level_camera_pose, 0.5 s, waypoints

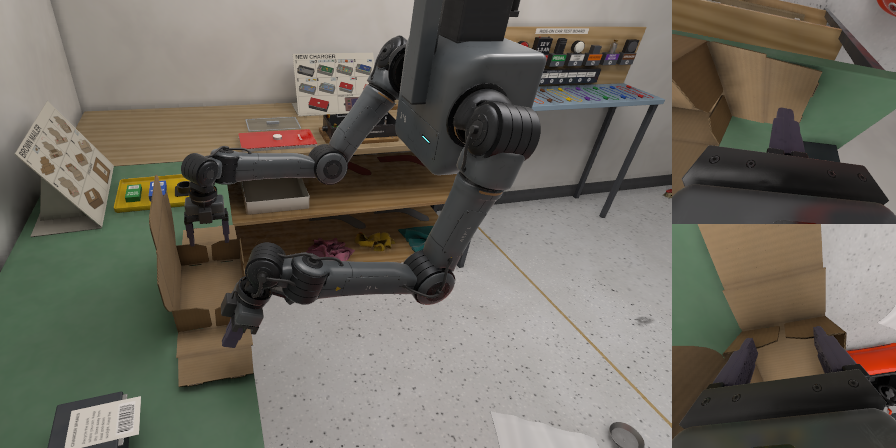R -308 727 972, 0 100 0, 97 0 24, 80. L -185 735 630, -39 92 -9, 24 0 -97, 0. Base. Camera 1632, 3 56 83, 100 -5 0
R423682493500600500597500524080 L454684407461592491524500403000 B500500500

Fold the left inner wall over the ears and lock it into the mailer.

R424685494500600500597500525080 L446687389467594492525500403000
